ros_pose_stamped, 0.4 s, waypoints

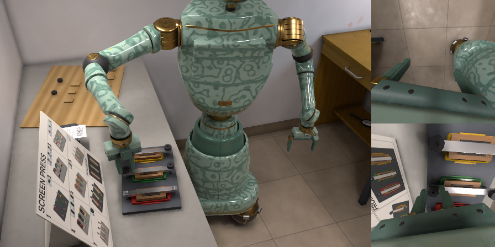R 541 -379 861, 1 0 -100, -40 92 0, 33. L 83 406 527, 1 0 -100, 0 -100 0, 110. Base. Camera 1432 -195 1744, -79 2 -61, 2 100 0
right_pose: {position: {x: 0.5411, y: -0.3794, z: 0.8611}, orientation: {x: -0.205, y: 0.979, z: 0.000, w: 0.004}}
right_gripper: {position: 0.0325}
left_pose: {position: {x: 0.0832, y: 0.4064, z: 0.5275}, orientation: {x: -1.000, y: 0.001, z: -0.004, w: 0.001}}
left_gripper: {position: 0.1100}
base: {forward: 0.0000, left: 0.0000, turn_left: 0.000}

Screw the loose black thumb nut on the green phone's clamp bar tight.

right_pose: {position: {x: 0.5409, y: -0.3799, z: 0.8619}, orientation: {x: -0.256, y: 0.967, z: 0.001, w: 0.002}}
